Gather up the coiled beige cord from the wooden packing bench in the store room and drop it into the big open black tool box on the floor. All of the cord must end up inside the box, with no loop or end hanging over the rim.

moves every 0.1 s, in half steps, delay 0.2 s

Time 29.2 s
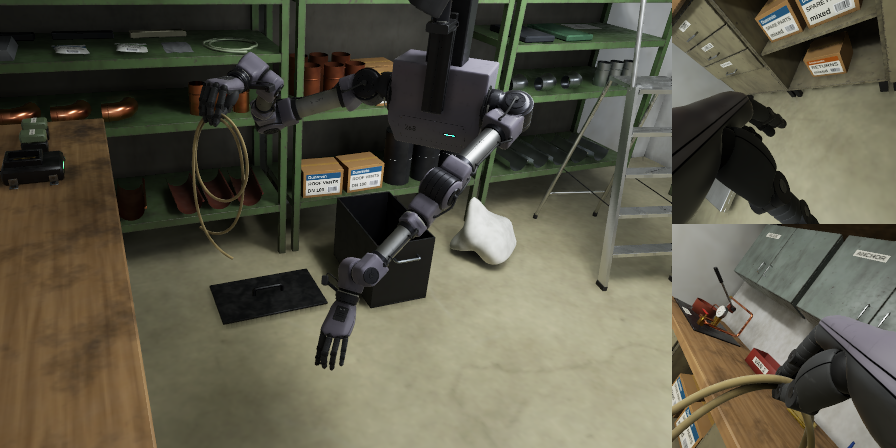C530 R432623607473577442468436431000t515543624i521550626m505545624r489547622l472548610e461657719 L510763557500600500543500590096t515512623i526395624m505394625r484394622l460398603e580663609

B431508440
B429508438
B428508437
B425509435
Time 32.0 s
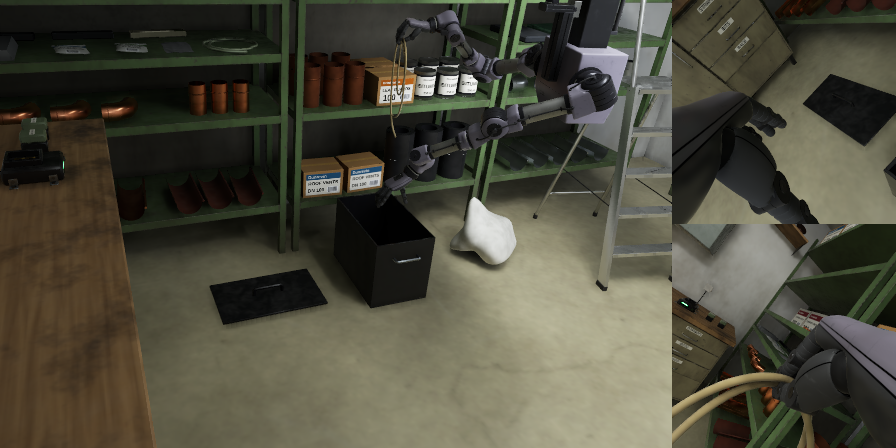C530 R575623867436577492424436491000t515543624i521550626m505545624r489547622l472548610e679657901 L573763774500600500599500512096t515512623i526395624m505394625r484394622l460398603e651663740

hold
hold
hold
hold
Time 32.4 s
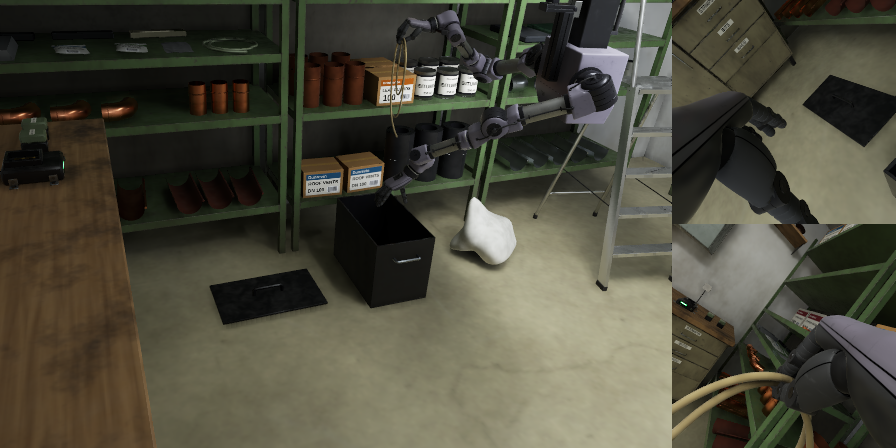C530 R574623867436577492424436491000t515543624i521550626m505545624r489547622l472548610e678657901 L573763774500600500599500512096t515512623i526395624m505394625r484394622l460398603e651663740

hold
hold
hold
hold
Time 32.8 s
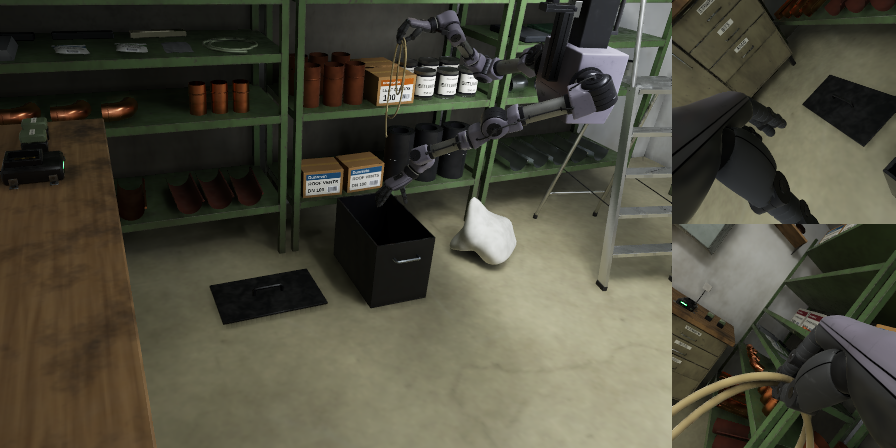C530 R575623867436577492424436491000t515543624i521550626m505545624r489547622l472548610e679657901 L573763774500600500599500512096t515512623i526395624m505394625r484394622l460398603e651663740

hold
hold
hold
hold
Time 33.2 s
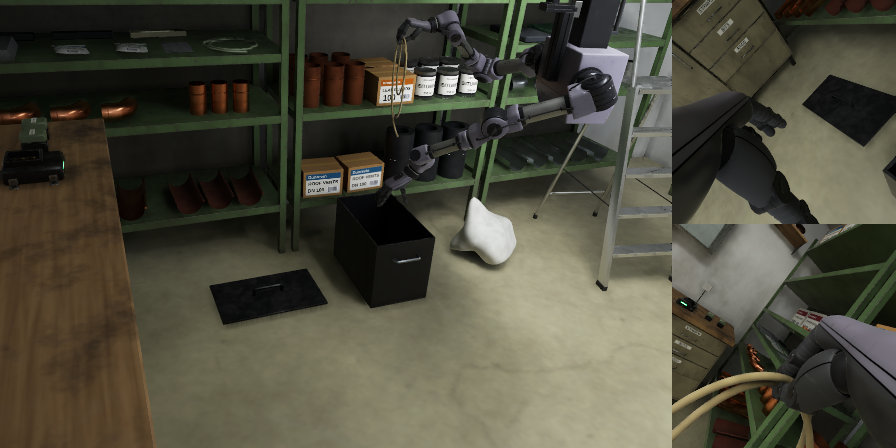C530 R575623867436577492424436491000t515543624i521550626m505545624r489547622l472548610e679657901 L573763774500600500599500512096t515512623i526395624m505394625r484394622l460398603e651663740

hold
hold
hold
hold
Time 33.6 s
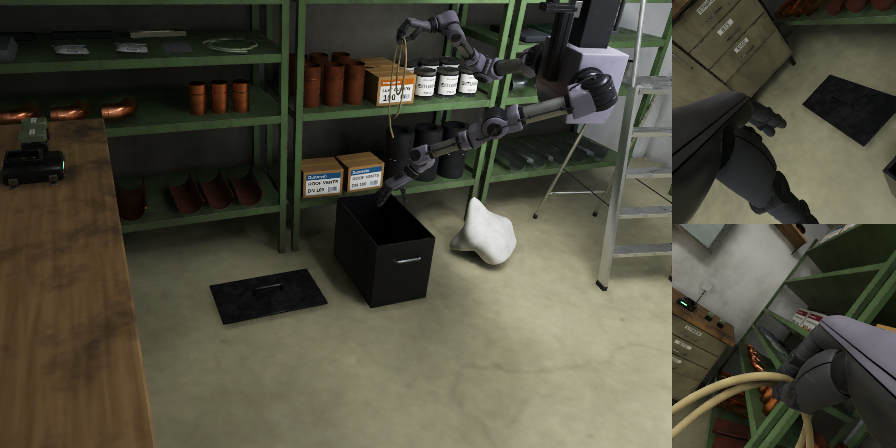C530 R575623867436577492424436491000t515543624i521550626m505545624r489547622l472548610e679657901 L573763774500600500599500512096t515512623i526395624m505394625r484394622l460398603e651663740

hold
hold
hold
R500504500 L500504500
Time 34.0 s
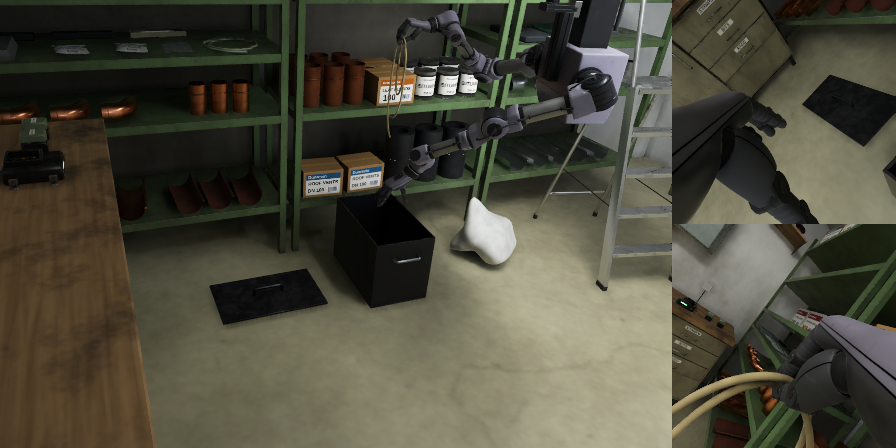C530 R575623867436577492424436491000t515543624i521550626m505545624r489547622l472548610e679657901 L573763774500600500599500512096t515512623i526395624m505394625r484394622l460398603e651663740

R500512500e500512500 L500512500e500512500
R500524500e498526499 L500524500e497520501
R500534500e497538498 L500534500e497530501
R500540500e502540501 L500542500e503544499
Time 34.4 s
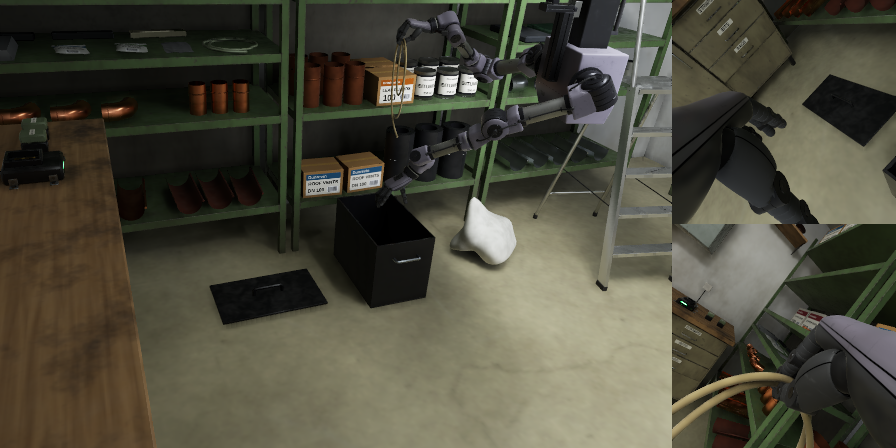C530 R575625867436577492424436491000t515543624i521550626m505545624r489547622l472548610e679659901 L573765774500600500599500512096t515512623i526395624m505394625r484394622l460398603e651666740

R500550500e508538505 L500550500e514566500
R502552501e510538506 L500552500e517572499
R502546501e507538504 L500548500e512562500
R500542500e502542501 L498544499e503548499
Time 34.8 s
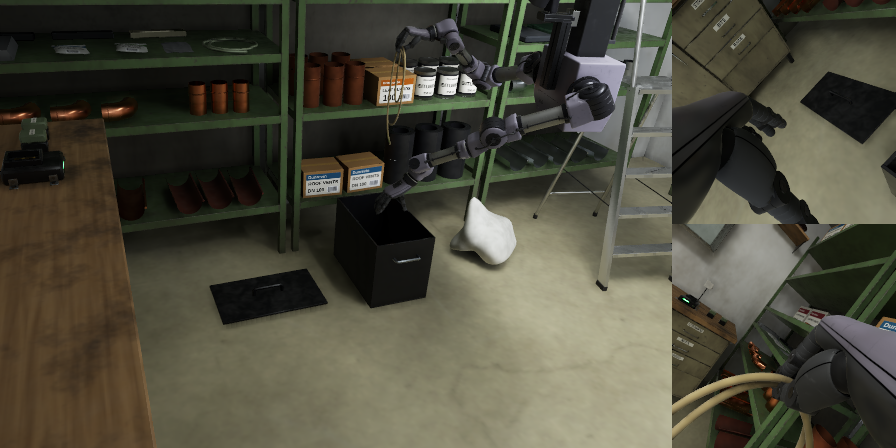C530 R574635867436577492424436491000t515543624i521550626m505545624r489547622l472548610e680668902 L573775774500600500599500512096t515512623i526395624m505394625r484394622l460398603e654679740

R498538499e498542499 L497540501e496534500
R500540500e498544499 L500540500e496536500
R500544500e502540501 L500542500e504548500
R500542500e502538501 L500542500e504550500
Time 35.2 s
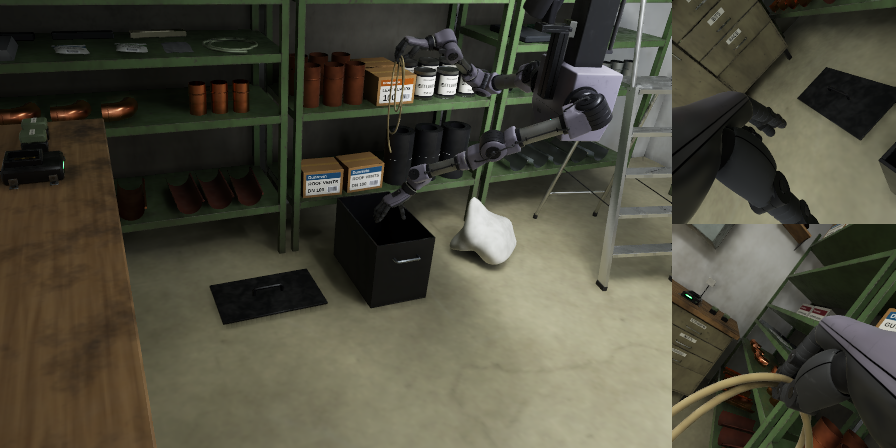C530 R574643867436577492424436491000t515543624i521550626m505545624r489547622l472548610e680676902 L573784774500600500599500512096t515512623i526395624m505394625r484394622l460398603e654687740

R502540501e500540500 L500540500e500540500
R500536500e497542498 L499538502e493530500
R500540500e498544499 L499542502e497538501
R500544500e500544500 L500544500e500544500
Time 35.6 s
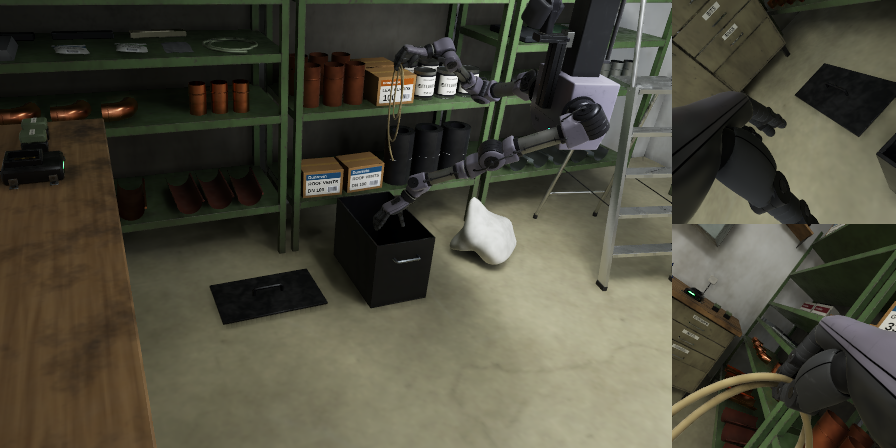C530 R575652867436577492424436491000t515543624i521550626m505545624r489547622l472548610e680685902 L573793774500600500599500512096t515512623i526395624m505394625r484394622l460398603e654696740

R500544500e500542500 L501544498e501544498
R500542500e500542500 L500542500e500544500
R500540500e500542500 L500540500e497538501
R500540500e500540500 L499540502e500540500
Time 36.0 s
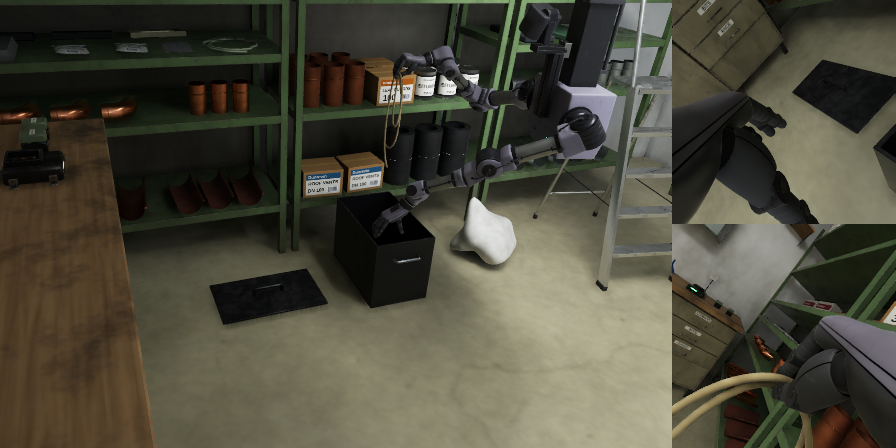C530 R575662867436577492424436491000t515543624i521550626m505545624r489547622l472548610e680694902 L573802774500600500599500512096t515512623i526395624m505394625r484394622l460398603e654706740

R500540500e500542500 L500540500e500542500
R500538500e498540499 L500540500e498538499
R500540500e500540500 L500540500e498538499
R500538500e498542499 L498538499e496534500
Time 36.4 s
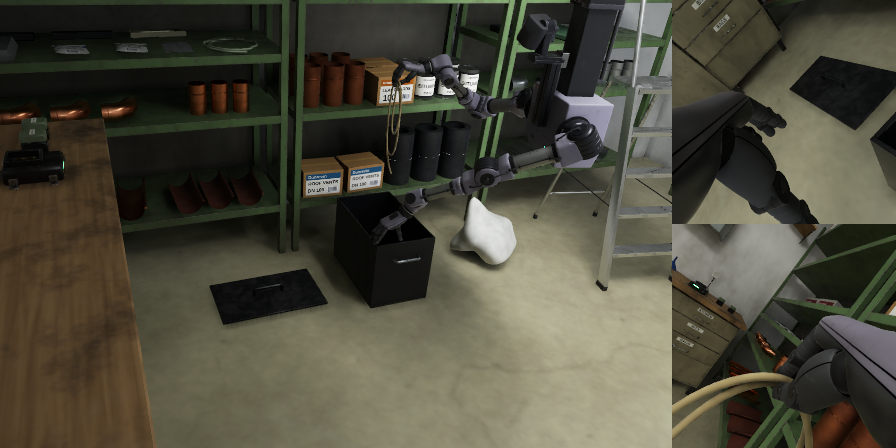C530 R575670867436577492424436491000t515543624i521550626m505545624r489547622l472548610e680703902 L573810774500600500599500512096t515512623i526395624m505394625r484394622l460398603e654714740

R500532500e492544495 L500532500e486516500
R500520500e490534494 L500520500e483504501
Re495516497 L497508501e493502500
hold
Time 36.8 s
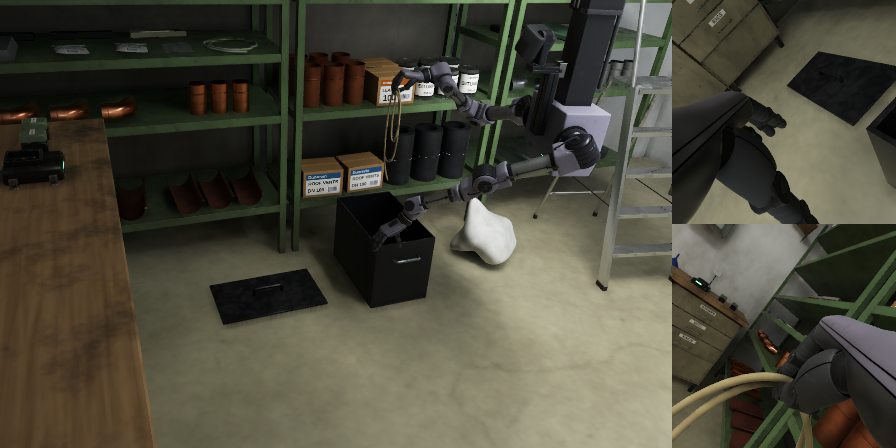C530 R575678867436577492424436491000t515543624i521550626m505545624r489547622l472548610e679711901 L573818774500600500599500512096t515512623i526395624m505394625r484394622l460398603e651718740

R500502500
hold
hold
hold
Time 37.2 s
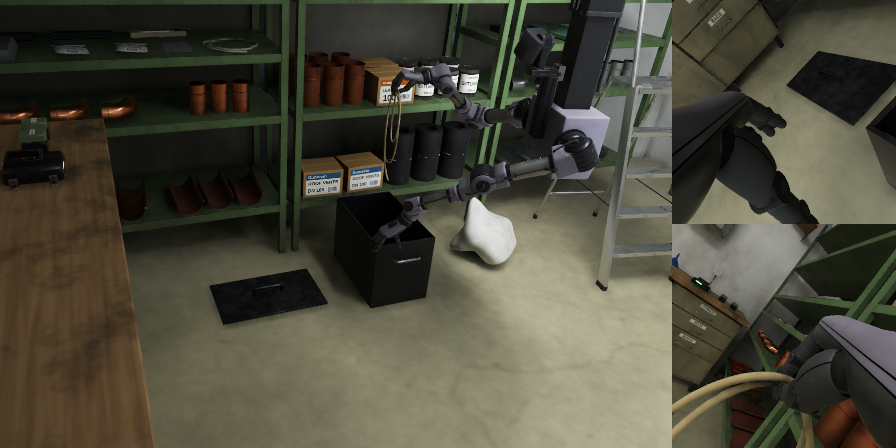C530 R575678867436577492424436491000t515543624i521550626m505545624r489547622l472548610e678712901 L573818774500600500599500512096t515512623i526395624m505394625r484394622l460398603e651719740

hold
hold
hold
hold
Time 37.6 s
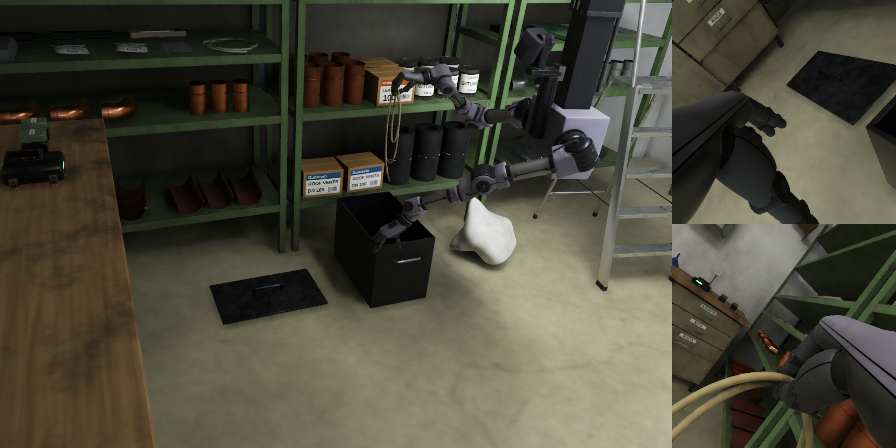C530 R575678867436577492424436491000t515543624i521550626m505545624r489547622l472548610e678712901 L573818774500600500599500512096t515512623i526395624m505394625r484394622l460398603e651719740

R502520501499500497500
R503544502502500494500
R505568503502500489500
R505582503501500487500
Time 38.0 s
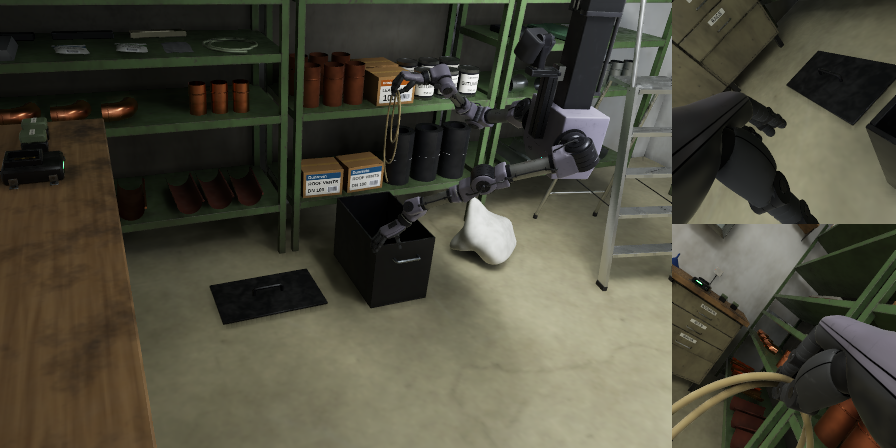C530 R575681867437578492423437491000t515543624i521550626m505545624r489547622l472548610e682711903 L572818774500600500599500512096t515512623i526395624m505394625r484394622l460398603e651719740

R504598505502500485500
R504608505501500484500
R505614503502500482500
R503614502502500482500
